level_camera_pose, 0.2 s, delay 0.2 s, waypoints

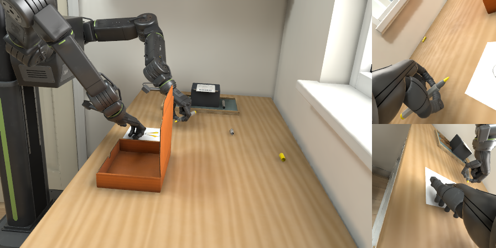R -170 444 1007, 1 100 1, 56 -2 83, 0, tips 54 80 67, 19 67 89, 4 71 93, -11 66 89, -27 58 76. L 6 417 1141, 14 99 0, -84 11 53, 4, tips 15 -26 90, 15 -48 91, 6 -38 53, -8 -35 48, -18 -34 43. Base. Camera 443, 2 35 94, 100 -5 0
R457611502501600501556498583000t500500500i500500500m500500500r500500500l500500500 L501604535514599500416511553004t500500500i500500500m500500500r500500500l500500500 B500500500

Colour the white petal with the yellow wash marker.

R457612502500600500556501583000t501500499m499507505 L498601532536593500439524575000t501491497i501507497 B501500499
